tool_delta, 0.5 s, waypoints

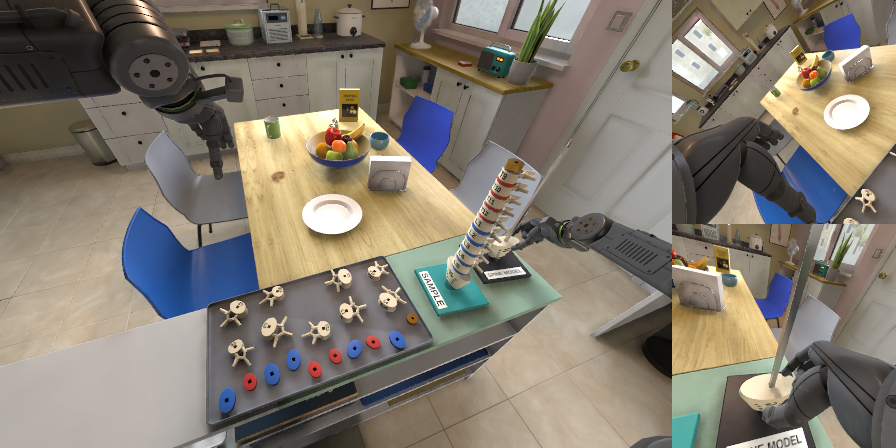R 496 547 499, -42 89 17, 41 2 91, 29, tips 12 10 105, 12 68 106, 6 36 62, -8 34 55, -18 33 50. L -189 229 398, 0 100 0, 14 0 -99, 81, tips 13 10 103, 18 -89 104, 3 -90 105, -11 -90 102, -24 -88 86. Base. Head -8 44. Camera 664, 0 70 72, 100 0 0

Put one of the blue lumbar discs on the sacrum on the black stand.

R487379484520499495499t500500500i500500500m500500500r500500500l500500500 L500500500500500500500 B500500500 E495498
